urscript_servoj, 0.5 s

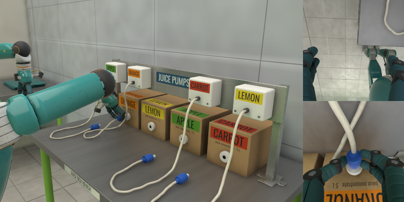R joints 128 27 -91 72 73 -70 -13, 661 67 54, 55 1 -84, -3 100 0, 20, tips 0 -18 144, 12 19 146, -12 19 146. L joints 102 111 -48 136 -59 96 -34, 321 309 140, 0 1 -100, 0 -100 -1, 126, tips 0 75 145, 12 -74 147, -12 -74 147. Torso joints 379. Base. Camera -28 -938 469, 64 72 -27, 75 -66 1
servoj([2.2273, 0.4790, -1.5908, 1.2589, 1.2811, -1.2197, -0.2296]) # right
rq_move(215) # right
set_thumb([0.000, -0.018, 0.144]) # right
set_index([0.012, 0.019, 0.146]) # right
set_middle([-0.012, 0.019, 0.146]) # right
servoj([1.7812, 1.9325, -0.8351, 2.3811, -1.0348, 1.6794, -0.5855]) # left
rq_move(0) # left
set_thumb([0.000, 0.075, 0.145]) # left
set_index([0.012, -0.074, 0.147]) # left
set_middle([-0.012, -0.074, 0.147]) # left
set_torso([0.379])
set_base([0.000, 0.000, 0.0000])

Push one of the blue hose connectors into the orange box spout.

servoj([2.2123, 0.4512, -1.5842, 1.1687, 1.2860, -1.2008, -0.2900]) # right
rq_move(244) # right
set_thumb([0.000, 0.012, 0.128]) # right
set_index([0.012, -0.005, 0.135]) # right
set_middle([-0.012, -0.007, 0.135]) # right
servoj([1.7792, 1.9283, -0.8371, 2.3764, -1.0380, 1.6799, -0.5871]) # left
